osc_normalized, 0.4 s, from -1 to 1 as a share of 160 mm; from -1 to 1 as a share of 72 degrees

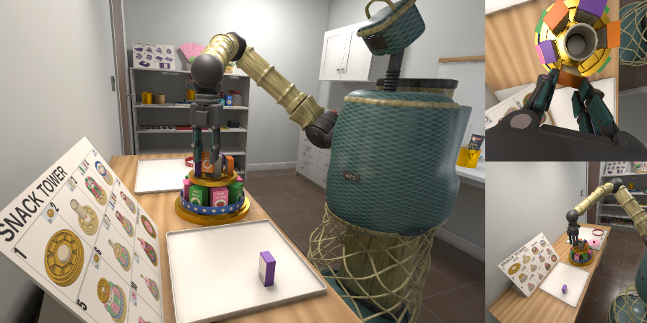R 649 -198 197, 0 0 -100, -67 74 0, 35. Camera 1007 442 400, -58 -76 -29, -80 60 5

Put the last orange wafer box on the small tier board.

[0.000, 0.005, -0.043, 0.003, 0.000, -0.006, 0.41]
